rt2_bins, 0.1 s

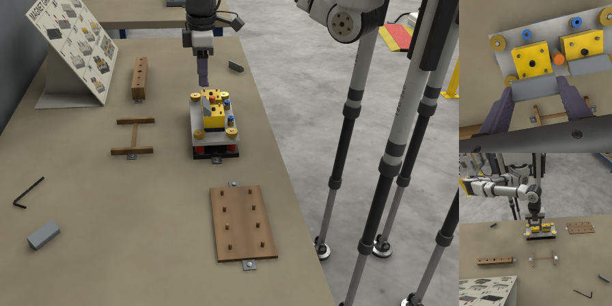R 638 90 149, 0 0 -100, 0 100 0, 56. Base. Camera 688 1062 608, -10 -81 -58, -99 11 2

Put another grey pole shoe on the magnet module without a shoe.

0 128 128 124 128 128 128 149 128 128 128
